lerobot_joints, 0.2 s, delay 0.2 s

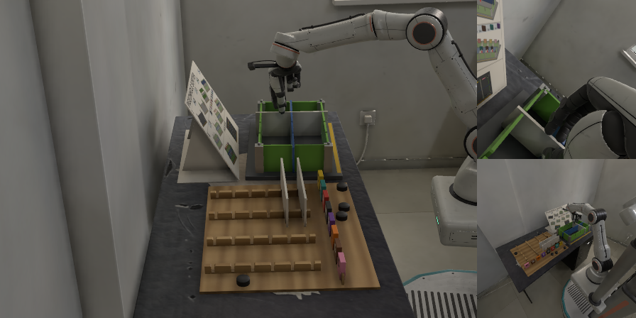R joints 14 27 80 -64 75 58, 677 -288 141, -6 -9 -99, 23 -97 7, 18, tips 21 46 176, 34 85 178, 8 86 178, -15 59 84, -31 57 77. Torso joints 336. Base. Camera 462 1778 941, 16 -89 -43, -99 -16 -3
{"j1.pos": 13.6, "j2.pos": 26.6, "j3.pos": 80.3, "j4.pos": -64.4, "j5.pos": 74.7, "j6.pos": 57.8, "grip.pos": 14, "thumb_x.pos": 21.0, "thumb_y.pos": 46.0, "thumb_z.pos": 176.2, "index_x.pos": 34.0, "index_y.pos": 85.4, "index_z.pos": 177.8, "middle_x.pos": 8.2, "middle_y.pos": 85.9, "middle_z.pos": 178.2, "ring_x.pos": -14.6, "ring_y.pos": 58.9, "ring_z.pos": 84.3, "little_x.pos": -30.8, "little_y.pos": 57.1, "little_z.pos": 76.6, "t1.pos": 336.3, "forward.pos": 0.0, "left.pos": 0.0, "turn_left.pos": 0.0}

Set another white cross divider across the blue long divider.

{"j1.pos": 7.1, "j2.pos": 15.5, "j3.pos": 94.7, "j4.pos": -59.8, "j5.pos": 63.3, "j6.pos": 55.7, "grip.pos": 14, "thumb_x.pos": 21.2, "thumb_y.pos": 45.0, "thumb_z.pos": 176.3, "index_x.pos": 34.0, "index_y.pos": 86.1, "index_z.pos": 177.9, "middle_x.pos": 8.1, "middle_y.pos": 86.6, "middle_z.pos": 178.2, "ring_x.pos": -14.5, "ring_y.pos": 57.9, "ring_z.pos": 92.5, "little_x.pos": -30.3, "little_y.pos": 56.2, "little_z.pos": 82.1, "t1.pos": 336.3, "forward.pos": -0.1, "left.pos": 0.0, "turn_left.pos": 0.0}
